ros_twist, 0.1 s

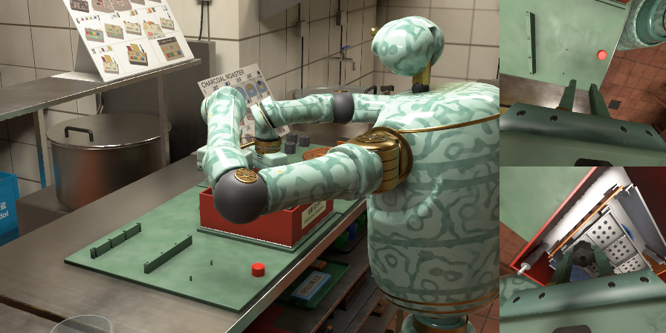R 433 95 962, 1 0 -100, 92 -38 0, 39. L 368 343 1038, 0 0 -100, -99 -13 0, 25. Base. Camera -457 1361 1567, 57 -76 -32, -80 -60 -1

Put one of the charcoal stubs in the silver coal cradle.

right_twist: {linear: {x: 0.000, y: 0.000, z: 0.000}, angular: {x: 0.00, y: 0.00, z: 0.00}}
right_gripper: {position: 0.063}
left_twist: {linear: {x: 0.000, y: 0.000, z: 0.000}, angular: {x: 0.00, y: 0.00, z: 0.00}}
left_gripper: {position: 0.025}
cmd_vel: {linear: {x: 0.000, y: 0.000}, angular: {z: 0.00}}
